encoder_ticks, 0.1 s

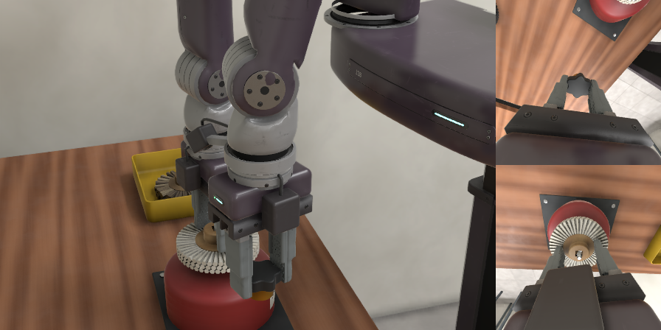R joints -6 27 51 102 4 0 2, 330 -160 135, 0 0 -100, 0 -100 0, 58. L joints -23 30 27 106 0 17 116, 381 53 212, 0 0 -100, -100 -7 0, 40. Torso joints 866. Base. Camera 694 602 674, -42 -78 -46, -87 49 -2
1979,2357,2626,3207,2093,2051,2075,58,1787,2390,2353,3250,2052,2242,3372,40,866,0,0,2048

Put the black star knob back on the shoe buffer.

1979,2345,2620,3219,2091,2056,2077,58,1787,2390,2353,3250,2052,2241,3372,30,866,0,0,2048
